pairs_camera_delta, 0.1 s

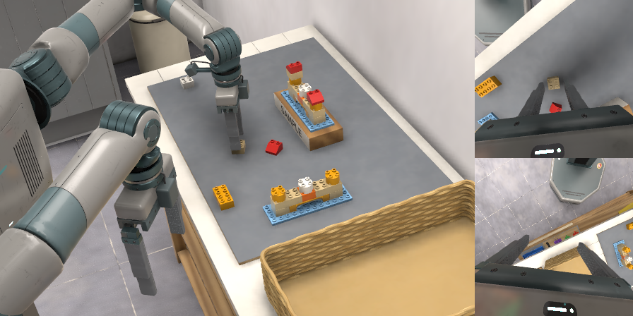R -121 159 1284, 12 78 61, 27 -62 74, 128. L -1 -50 1940, 12 78 61, 10 -62 78, 50. Base. Camera 1931, -13 -78 -61

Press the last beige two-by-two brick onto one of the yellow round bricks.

R: position x=+0 y=+0 z=+0 rotation rx=+0.0 ry=+0.0 rz=-0.1 | L: position x=+2 y=+12 z=+9 | base forward=+0 left=+0 turn_left=+0.0
